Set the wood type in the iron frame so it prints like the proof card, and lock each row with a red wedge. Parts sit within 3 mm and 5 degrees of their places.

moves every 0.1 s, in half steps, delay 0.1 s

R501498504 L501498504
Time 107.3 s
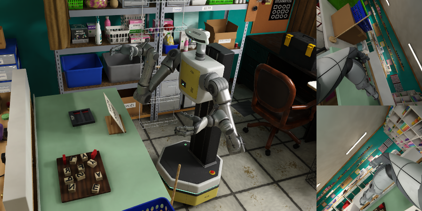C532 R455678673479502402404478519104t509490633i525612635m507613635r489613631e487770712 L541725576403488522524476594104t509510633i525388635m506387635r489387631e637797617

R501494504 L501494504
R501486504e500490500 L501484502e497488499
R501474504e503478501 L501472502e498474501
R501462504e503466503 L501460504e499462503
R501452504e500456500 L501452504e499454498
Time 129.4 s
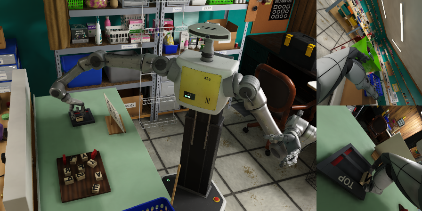C532 R386787662512597479591498542022t514524634i516577635m507548567r489547560e423684664 L624682476408488463467476591104t509510633i525388635m506387635r489387631e680754564

R502510499t500514497
R502508499t500514497
R502508499t500514497
R504508499t500514497
R504508499t500514497
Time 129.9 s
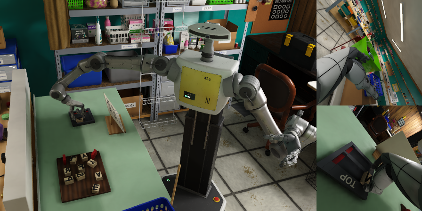C532 R386790662512597479591498542022t514524634i516577635m507548567r489547560e423687663 L624682476408488463467476591104t509510633i525388635m506387635r489387631e680754564

Rt500514497
R503500501t500513497
Rt500513497
Rt500513497
Rt499510498i501490498
R503500501t500504500i501497500
Rt500499500i500501500
hold
Rt500499500i500501500
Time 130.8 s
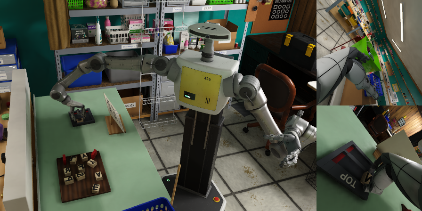C532 R386791662511597479591498542024t514523634i517578636m507548567r489547560e423688663 L624682476408488463467476591104t509510633i525388635m506387635r489387631e680754564

R502496499t500499500
R502490499t499497500i500503500
R502478499t499493500i500507500m500499504r500499503e497480497
R503466497t499495500i500505500m500499506r500497506
R505456479503496503500t500497500m500500506r500497507
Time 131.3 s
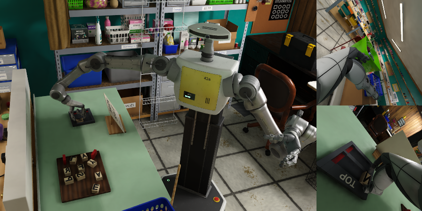C532 R386788661512597479591498542031t513518634i516583636m507548570r489546562e423684663 L624682476408488463467476591104t509510633i525388635m506387635r489387631e680753564

R505452457505494509500m500500507r500498507
R509456428511488517500m500500506r500499505
R516464406515484524500m500499505
R523472391516480530500m500500503r500500502
R525478384515480535500
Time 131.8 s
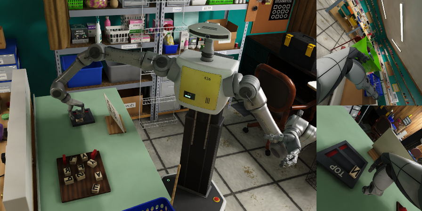C532 R388778645499599488586507550033t513516634i516584636m507547579r489543570e423668661 L624682476408488463467476591104t509510633i525388635m506387635r489387631e680754565

R528484381511480534500
R532490381507480531500
R536492380502478529500e491490441
R538494379499478526500e491492431
R542494378497478520500
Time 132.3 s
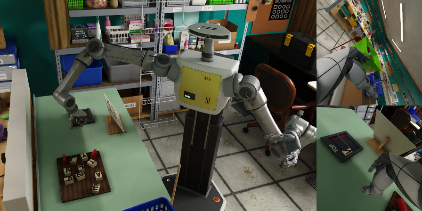C532 R394775614472596492570526566033t513516634i516584636m507547580r489543571e422663649 L624682476408488463467476591104t509510633i525388635m506387635r489387631e680753565

R543496380495478515500
R543498380495476510500
R543500381496476506500
R546500383496476501500
R548500384497476499500
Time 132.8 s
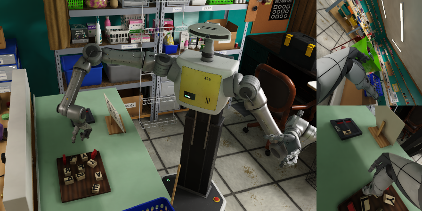C532 R403775585464592483553535577033t513516634i516584636m507547580r489543571e421665633 L624682476408488463467476591104t509510633i525388635m506387635r489387631e680753565

R550502383501476497500
R553504384506476498500e524522387
R555504384510476498500
R557504383515478499500
R560508386522478502500
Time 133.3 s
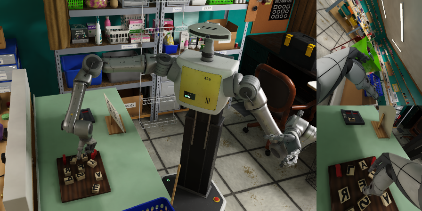C532 R418776551471594480534530589033t513516634i516584636m507547580r489543571e428672600 L624682476408488463467476591104t509510633i525388635m506387635r489387631e680753565

R564510391526478507500
R564512397528480513500
R561512407527482515500
R553514425525482516500
R543516443521484516500
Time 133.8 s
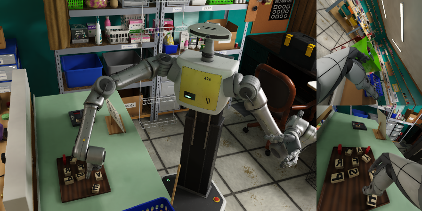C532 R431779527467594496518511598033t513516634i516584636m507547580r489543571e446683572 L624682476408488463467476591104t509510633i525388635m506387635r489387631e680753565

R529516464514488514500
R518514478508490510500
R507510491
R504506499501496502500
hold
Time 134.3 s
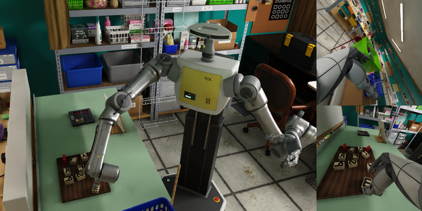C532 R439783517459591504508499600033t513516634i516584636m507547580r489543571e464693559 L624682476408488463467476591104t509510633i525388635m506387635r489387631e680753565

hold
hold
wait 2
R495500504
hold
hold
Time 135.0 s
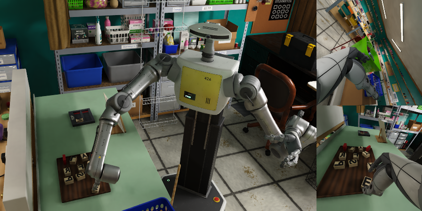C532 R439783517458591503507499600033t513516634i516584636m507547580r489543571e464694559 L624682476408488463467476591104t509510633i525388635m506387635r489387631e680753565

hold
R500504504
R500512506
R500520506
R500524504
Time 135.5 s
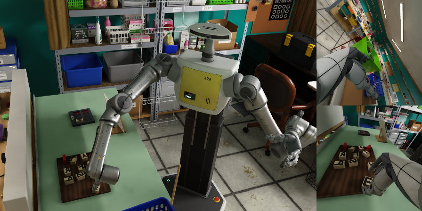C532 R438785518458591503507499600033t513516634i516584636m507547580r489543571e464695559 L624682476408488463467476591104t509510633i525388635m506387635r489387631e680753565

R499524503
R500522504
R500516504
R500508504
R500502504498500501500
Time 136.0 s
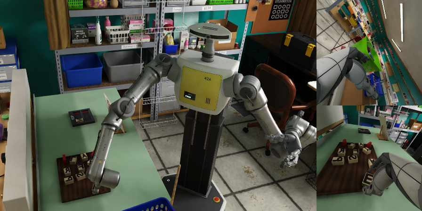C532 R438791518458591503507499600033t513516634i516584636m507547580r489543571e467701559 L624682476408488463467476591104t509510633i525388635m506387635r489387631e680753565

hold
hold
R499498503t500501500i500498500
Rt501504500i500495500
Ri500495500
Rt501504500i500494500
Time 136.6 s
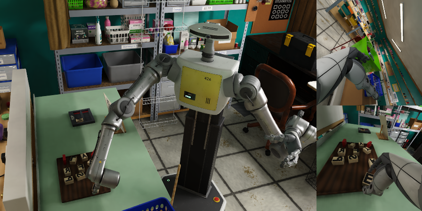C532 R438791518458591503507500600031t513517634i517583636m507547580r489543571e467701559 L624682476408488463467476591104t509510633i525388635m506387635r489387631e680753565

Rt501503500i500494500
Rt501503500i500494499
Rt501503500i500499499
Rt500502500i500496499
Rt500507499i500491499m500500498r500500498
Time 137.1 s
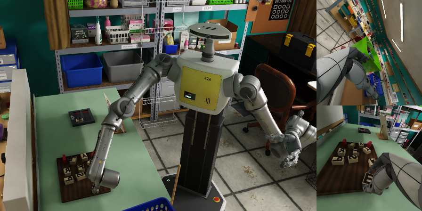C532 R438791518458591503507500600024t514521634i517577635m507547580r489543571e467701559 L624682476408488463467476591104t509510633i525388635m506387635r489387631e680753565

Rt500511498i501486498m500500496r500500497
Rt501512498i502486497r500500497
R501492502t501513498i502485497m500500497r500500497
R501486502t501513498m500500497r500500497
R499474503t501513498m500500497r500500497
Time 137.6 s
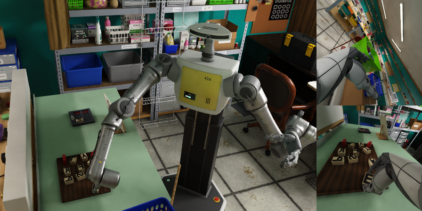C532 R438791518458591503507500600023t514522634i517575636m507547576r489543567e467700559 L624682476408488463467476591104t509510633i525388635m506387635r489387631e680753565

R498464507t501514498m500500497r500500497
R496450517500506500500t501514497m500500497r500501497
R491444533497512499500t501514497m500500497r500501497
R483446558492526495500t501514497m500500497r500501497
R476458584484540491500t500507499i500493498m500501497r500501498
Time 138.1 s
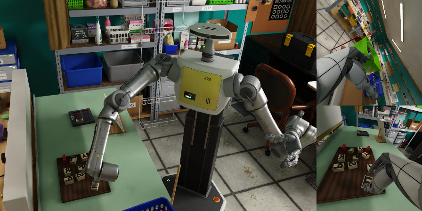C532 R437780522458591504512502599006t516533632i518563633m507547571r489544563e455687565 L624682476408488463467476591104t509510633i525388635m506387635r489387631e680753565

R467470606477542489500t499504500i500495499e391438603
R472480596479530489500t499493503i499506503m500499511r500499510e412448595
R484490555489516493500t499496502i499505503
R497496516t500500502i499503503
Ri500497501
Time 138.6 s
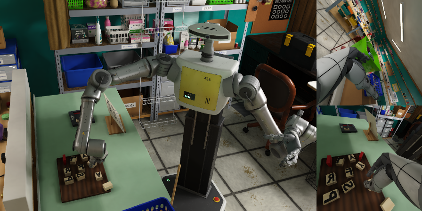C532 R432774540465594499536514592007t516532634i517565635m507546579r489543570e438676582 L624682477408488463467476591104t509510633i525388635m506387635r489387631e680754565

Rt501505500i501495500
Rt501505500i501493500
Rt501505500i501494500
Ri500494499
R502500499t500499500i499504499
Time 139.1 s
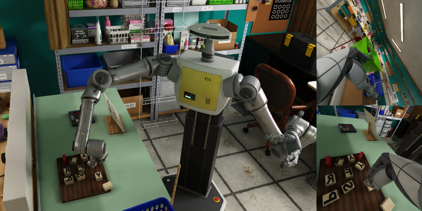C532 R432775540465594500537514592000t517539634i518557636m507547580r489544571e438676582 L624682476408488463467476591104t509510633i525388635m506387635r489387631e680754565

R504502494497504497500t499495500i498510500
R508504488494506489500t499491500i499514500
R508506482487512481500t498490500i499513500
R509508478481516471500t498489500i499512500
R511510472473520463500t498489500i499512500
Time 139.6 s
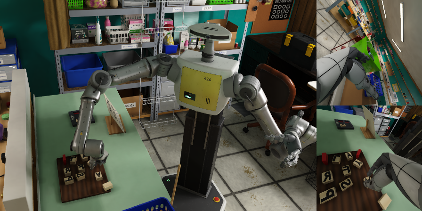C532 R434776536473596496544515589012t515531634i517571635m507547580r489544571e436679584 L624682476408488463467476591104t509510633i525388635m506387635r489387631e680754565

R517512470468524459500t498489500i500511500
R525512469467526457500t499491500i500508500
R529512470468526454500
R531512475469524452500i500502500
R530514482470522449500
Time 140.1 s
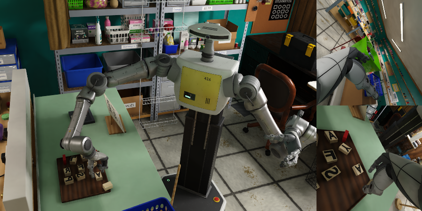C532 R441779527507596473567515572032t513517634i516584636m507547580r489544571e431690595 L624682476408488463467476591104t509510633i525388635m506387635r489387631e680754565

R528512490472518448500
R526512495472516453500
R523512498475512460500
R517512500477510468500
R513512501482508475500
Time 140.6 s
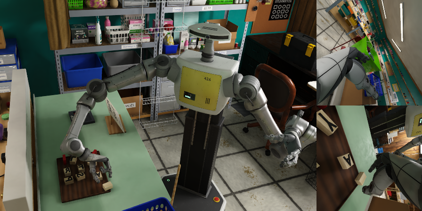C532 R449782523536579451580501560032t513517634i516584636m507547580r489544571e430705605 L624682476408488463467476591104t509510633i525388635m506387635r489387631e680754565

R510510503487506483500
R505506502493504492500
R503502501
hold
hold
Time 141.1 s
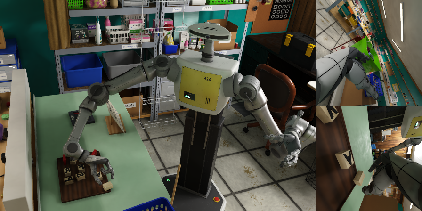C532 R451784523542571443582497557032t513517634i516584636m507547580r489544571e431710608 L624682476408488463467476591104t509510633i525388635m506387635r489387631e680754565

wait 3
R503498501
hold
R503498501
hold
hold
R503506501
R503512501
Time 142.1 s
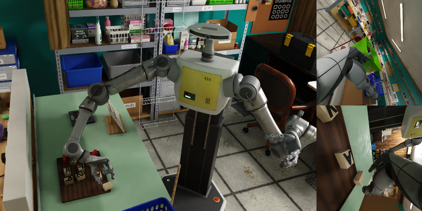C532 R451784523542571443582497557032t513517634i516584636m507547580r489544571e431710607 L624682476408488463467476591104t509510633i525388635m506387635r489387631e680754565

R504520500499498498500
R503524501
R503526501
R501522502
R503516501
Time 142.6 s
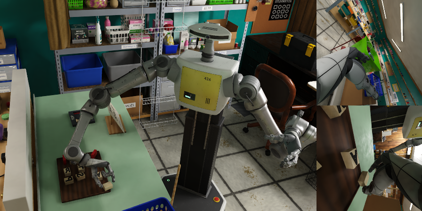C532 R452790523543570443582496558032t513517634i516584636m507547580r489544571e434715605 L624682476408488463467476591104t509510633i525388635m506387635r489387631e680754565

R501508502
R501502502
hold
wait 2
Rt501505500i500496500
Rt501506500i500495500
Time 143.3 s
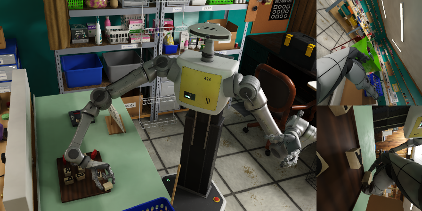C532 R452792522543570443582496557032t513517634i516584636m507547580r489544571e435715604 L624682476408488463467476591104t509510633i525388635m506387635r489387631e680754565

Ri500495500
Rt501504500i500494500
Rt501504500i500494500
Rt500500499i500499500
Rt500505499i500495499m500500499r500500499
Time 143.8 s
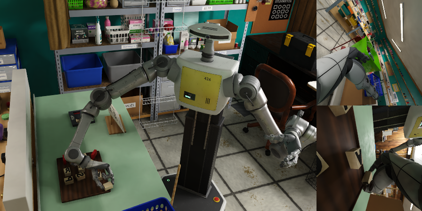C532 R452792522543570443582496557024t514522635i516578636m507547580r489544571e435715604 L624682476408488463467476591104t509510633i525388635m506387635r489387631e680754565

Rt501510498i501490498m500500497r500500497
Rt501514498i502487497m500500496
Rt501513497r500500497
R501496502t501514497i501487497m500500497r500500497
R501492502t501514497m500500497r500500497
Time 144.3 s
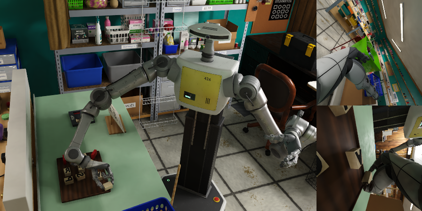C532 R452792522543570443582496557022t514524634i517577635m507547576r489544568e435715604 L624682476408488463467476591104t509510633i525388635m506387635r489387631e680754565

R501482502t501514497m500500497r500500497
R501470504t501513497m500500497r500501497
R498456507501500502500t501513498m500500497r500501497
R494442513t501513498m500500497r500501497
R488436530509502512500t501514497m500500497e466434530
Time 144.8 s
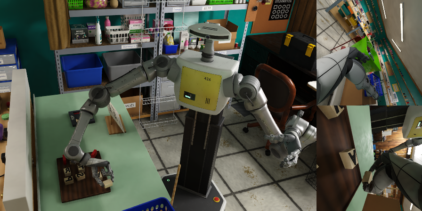C532 R452786523542571444582497557022t514524634i516577635m507547572r489545563e432712607 L624682476408488463467476591104t509510633i525388635m506387635r489387631e680754565

R479442553522504526500t501514497m500501498r500501498
R471452571531506538500t501514497m500501498
R468466580534506545500t500513497m500501499r500501499
R463478589535506547500t500513497m500501499
R459484596534506545500t500514497
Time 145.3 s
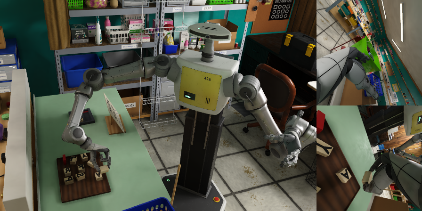C532 R445774537521588457584507554022t514524634i516577635m507548568r489546561e423690617 L624682476408488463467476591104t509510633i525388635m506387635r489387631e680754565

R456490604532506539500t500514497
R451496610530506536500t500514497
R446502614528504530500t500514497
R446506614528504524500t500514497
R446512612532504518500t500514497
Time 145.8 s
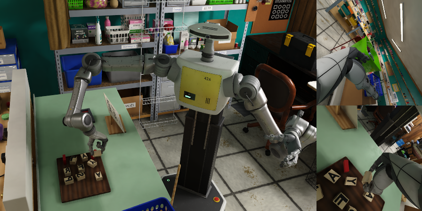C532 R430773567485597483581522554023t514524634i516576635m507548568r489546560e420673631 L624682476408488463467476591104t509510633i525388635m506387635r489387631e680754565

R445516610540506515500t500514497e500490506
R449522602546506515500t500514497
R453524592553508516500t500514497
R460530581558508517500t500514497
R464532569558508519500t500514497
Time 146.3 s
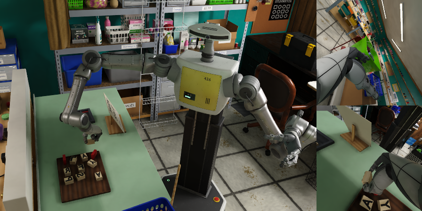C532 R418777592473595516582514556023t514524634i516577635m507548568r489546560e420673630 L624682476408488463467476591104t509510633i525388635m506387635r489387631e680754564

R473534553554506518500t500514497i502487497
R479534542547504517500t500514497
R486534531535504513500t500514497
R491532521525502510500t500513497
R496524512t500513497
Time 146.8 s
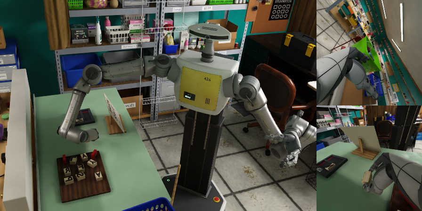C532 R410786607463574556584501554023t514523634i516576635m507548568r489546560e424689614 L624682476408488463467476591104t509510633i525388635m506387635r489387631e680754564

R500514506506500504500t500514497
R501506504t500514497
Rt500514498
Rt500514498
Rt500514497
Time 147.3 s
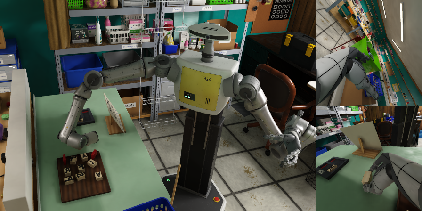C532 R410789608462571559584501554023t514523634i516576635m507548568r489546560e425691612 L624682476408488463467476591104t509510633i525388635m506387635r489387631e680754564

Rt500514497
R501500502t500514497
R501504502501500497500t500513497
R501508502503500497500t499513497
R501510502505500496500t499514497
R501510502t500514497
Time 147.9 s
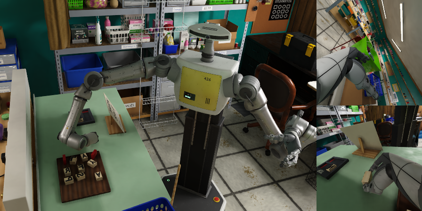C532 R410790608463571560584498554023t514523634i516576635m507548568r489546560e425694611 L624682476408488463467476591104t509510633i525388635m506387635r489387631e680754564

R503510501t500514497
R501510502t499514497
R501510502t499514497
R501506502t499514497
R503502501t499514497
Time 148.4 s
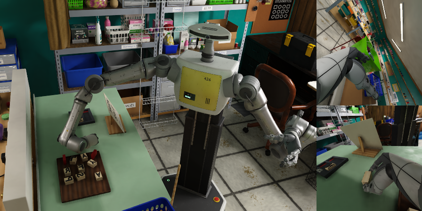C532 R410793608463570561584497554023t514523634i516576635m507548568r489546560e426697610 L624682476408488463467476591104t509510633i525388635m506387635r489387631e680754564

Rt499514497
Rt499514497
Rt499514497
Rt500507499i501494499
R501500502t500501500i500499500
Rt500499500i500501500
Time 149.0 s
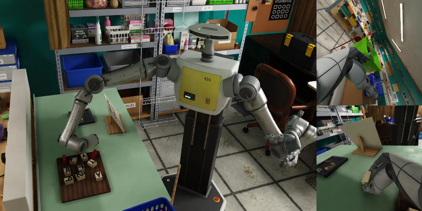C532 R410794608463570561584497554024t514523634i516577635m507548568r489546560e426697610 L624682476408488463467476591104t509510633i525388635m506387635r489387631e680754564

hold
R501496502t500499500i500501500
R501490502t500499500i500501500
R501482502t499495500i500505500m500500501r500500501
R501472502i500506500m500499506r500498505
R499462503494500496500m500498508r500499506
